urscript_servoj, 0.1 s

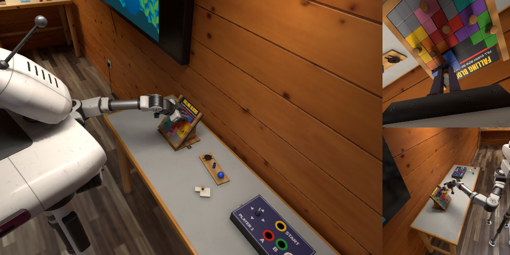R joints -71 91 83 117 116 54 -21, 830 56 177, 75 -19 -64, 43 87 25, 12. Torso joints 572. Base. Camera 38 -605 1006, 59 46 -66, 66 -74 8
servoj([-1.2459, 1.5835, 1.4510, 2.0402, 2.0293, 0.9424, -0.3695])
rq_move(227)
set_torso([0.572])
set_base([0.000, 0.000, 0.0000])

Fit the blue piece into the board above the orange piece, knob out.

servoj([-1.2358, 1.5783, 1.4590, 2.0283, 2.0380, 0.9381, -0.3693])
rq_move(254)
